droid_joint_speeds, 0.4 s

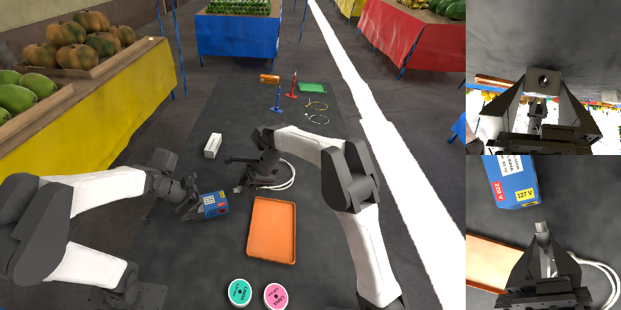R joints 32 43 69 64 71 100, 408 36 44, -11 32 -94, 92 39 2, 22. L joints 11 -14 142 23 59 -47, 315 188 32, 30 -59 -75, 91 42 4, 65. Camera -78 9 651, 73 8 -68, 11 -99 0

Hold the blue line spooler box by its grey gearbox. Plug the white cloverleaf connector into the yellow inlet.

[0.01, 0.00, 0.00, 0.00, 0.00, 0.00, 0.84, 0.00, 0.01, -0.01, 0.01, 0.00, 0.00, 0.27]
